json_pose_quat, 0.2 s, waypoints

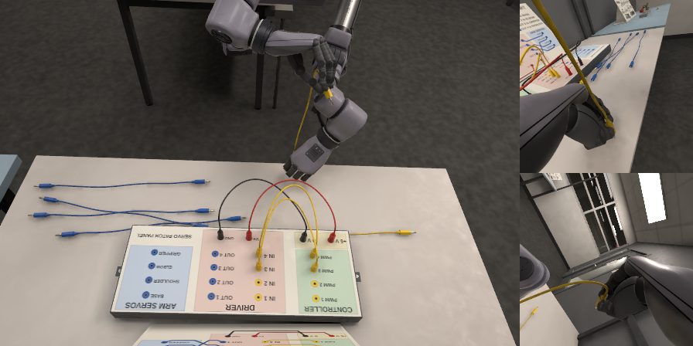R 693 27 388, 50 52 -69, -16 84 52, 0, tips 15 37 125, 21 57 127, 5 48 122, -11 48 122, -28 49 109. L 630 8 44, -27 -19 -94, -73 68 7, 3, tips 15 -39 123, 22 -60 125, 5 -55 125, -11 -53 122, -29 -54 110. Base. Camera 1268 -113 839, -61 3 -79, -1 100 4
{"right": {"position": [0.693, 0.027, 0.388], "rotation": [0.276, -0.004, 0.918, 0.284], "gripper": 0.000, "thumb": [0.015, 0.037, 0.125], "index": [0.021, 0.057, 0.127], "middle": [0.005, 0.048, 0.122], "ring": [-0.011, 0.048, 0.122], "little": [-0.028, 0.049, 0.109]}, "left": {"position": [0.630, 0.008, 0.044], "rotation": [0.166, 0.396, -0.903, 0.032], "gripper": 0.003, "thumb": [0.015, -0.039, 0.123], "index": [0.022, -0.060, 0.125], "middle": [0.005, -0.055, 0.125], "ring": [-0.011, -0.053, 0.122], "little": [-0.029, -0.054, 0.110]}, "base": [0.000, 0.000, 0.000]}

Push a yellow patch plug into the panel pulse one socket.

{"right": {"position": [0.694, 0.021, 0.381], "rotation": [0.264, 0.012, 0.924, 0.276], "thumb": [0.020, 0.059, 0.117], "index": [0.019, 0.032, 0.116], "middle": [0.005, 0.049, 0.122], "little": [-0.029, 0.049, 0.109]}, "left": {"position": [0.628, 0.006, 0.055], "rotation": [0.170, 0.396, -0.902, 0.030], "gripper": 0.000, "thumb": [0.018, -0.060, 0.114], "index": [0.021, -0.045, 0.119], "middle": [0.005, -0.047, 0.121], "ring": [-0.011, -0.051, 0.122], "little": [-0.029, -0.053, 0.110]}}
